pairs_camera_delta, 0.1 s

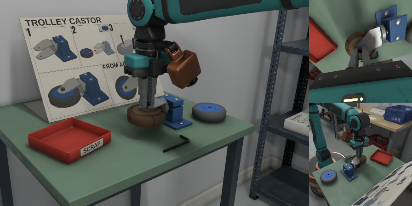R -19 -5 826, -4 94 34, 81 -17 56, 12. Camera 1216, 4 -94 -34

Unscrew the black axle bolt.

position x=+1 y=+0 z=+0 rotation rx=-0.5 ry=+11.3 rz=+4.0 grip=+15
